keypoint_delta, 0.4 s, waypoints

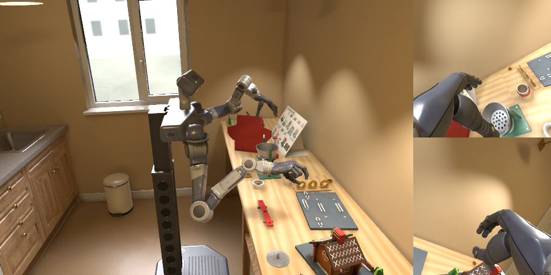R 393 667 1149, 72 65 -24, 63 -76 -16, 26, tips 15 26 124, 24 67 125, 6 67 125, -10 41 66, -21 39 60. L 329 533 1666, 7 100 -6, -99 6 -15, 96, tips 15 12 123, 21 -106 124, 4 -106 125, -13 -107 122, -28 -104 102. Base. Camera 942, -1 37 93, 100 4 0

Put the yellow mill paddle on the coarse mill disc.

R483495419485503480480505463t500501500i499499500m500500500r500500500l500500500 L500500500 B500500500
